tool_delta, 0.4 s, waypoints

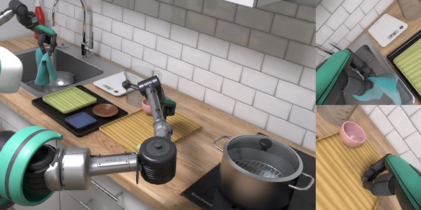R 67 723 1185, 7 100 -1, 47 -2 88, 0, tips 15 43 124, 24 52 125, 7 53 125, -9 41 61, -21 40 55. L -408 597 1467, 0 100 0, -74 -1 -67, 2, tips 9 -34 124, 23 -49 125, 5 -54 125, -10 -43 56, -22 -42 51. Base. Camera 779, 4 48 88, 100 -8 0

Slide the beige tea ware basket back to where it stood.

R447506512505495523500t500504498i499498499m500499499r500499500l501500500 L500500500500500500498t508476492i497509496m500512494r500500500l500500501 B500500500
